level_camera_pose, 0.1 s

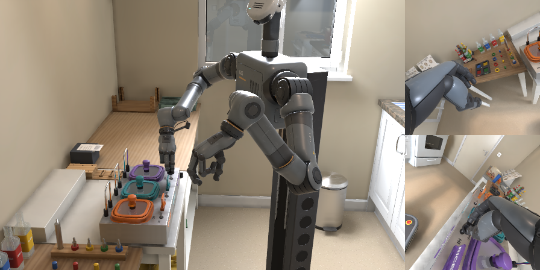R -126 770 1599, 2 100 -8, 0 -8 -100, 5, tips 16 36 123, 24 58 125, 6 57 124, -14 42 56. L 16 527 1038, 0 100 1, 94 0 34, 36, tips 17 -20 124, 26 -73 124, 6 -73 124, -13 -40 67. Base. Camera 1767, 0 36 93, 100 -1 0
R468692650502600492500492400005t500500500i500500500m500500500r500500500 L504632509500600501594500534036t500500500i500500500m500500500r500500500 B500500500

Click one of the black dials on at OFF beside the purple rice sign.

R469693650501600492500492400000t507539478i498477489m500480489 L504632510500600501594500534037m500499500
